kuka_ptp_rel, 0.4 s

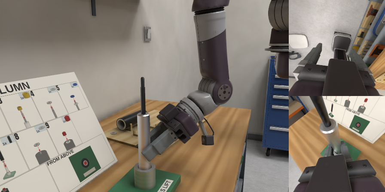R joints 38 47 42 100 5 -64 1, 406 -481 108, 59 -57 -57, -69 -73 0, 27. L joints -6 17 21 116 0 26 6, 383 157 231, 0 0 -100, 0 -100 0, 94. Torso joints 808. Base. Camera 879 -250 356, -88 -43 -22, -44 90 -2

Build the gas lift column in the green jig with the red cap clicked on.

R: PTP_REL {A1 0.18, A2 2.31, A3 0.32, A4 -1.99, A5 -0.19, A6 -0.65, A7 0.03}
R: GRIP(17.3)
